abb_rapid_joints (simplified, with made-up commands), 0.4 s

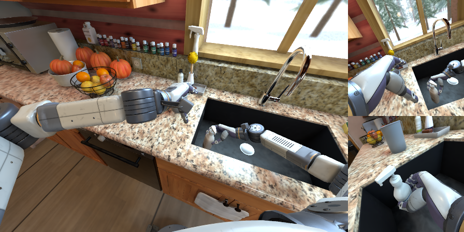R joints 14 62 -38 84 134 -39 -24, 500 -302 915, -11 79 -60, 99 13 0, 49, tips 15 15 124, 20 80 126, 4 79 126, -12 73 121, -28 75 109. L joints 85 22 -81 121 35 -59 84, 463 -143 1218, 16 -51 -84, -78 46 -42, 96, tips 15 12 123, 21 -106 124, 4 -106 125, -13 -107 122, -28 -104 102. Torso joints 812. Base. Head -11 46. Camera 129 -16 1525, 68 -14 -72, -20 -98 0
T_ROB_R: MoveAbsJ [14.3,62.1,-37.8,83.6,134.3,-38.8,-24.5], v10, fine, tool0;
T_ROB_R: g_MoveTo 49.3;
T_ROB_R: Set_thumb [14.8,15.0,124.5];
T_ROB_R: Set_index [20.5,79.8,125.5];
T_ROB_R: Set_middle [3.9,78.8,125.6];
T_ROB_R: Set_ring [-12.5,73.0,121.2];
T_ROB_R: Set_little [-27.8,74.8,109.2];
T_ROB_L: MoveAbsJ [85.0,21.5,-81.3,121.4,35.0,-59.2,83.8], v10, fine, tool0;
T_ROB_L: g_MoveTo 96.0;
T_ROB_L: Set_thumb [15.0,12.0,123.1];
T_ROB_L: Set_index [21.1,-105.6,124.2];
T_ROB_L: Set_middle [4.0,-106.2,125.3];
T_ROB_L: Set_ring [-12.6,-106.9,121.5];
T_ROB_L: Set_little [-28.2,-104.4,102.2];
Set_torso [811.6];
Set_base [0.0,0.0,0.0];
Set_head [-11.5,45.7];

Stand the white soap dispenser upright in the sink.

T_ROB_R: MoveAbsJ [14.2,54.9,-38.8,73.6,135.3,-41.0,-32.9], v200, fine, tool0;
T_ROB_R: g_MoveTo 34.8;
T_ROB_R: Set_thumb [17.8,39.0,119.5];
T_ROB_R: Set_index [20.9,66.9,124.3];
T_ROB_R: Set_middle [3.8,68.9,123.5];
T_ROB_R: Set_ring [-12.3,71.3,120.8];
T_ROB_R: Set_little [-27.7,74.7,109.2];
T_ROB_L: MoveAbsJ [86.1,14.3,-88.8,113.3,32.9,-49.8,70.7], v200, fine, tool0;
Set_torso [808.6];
Set_base [-0.1,-0.1,0.0];
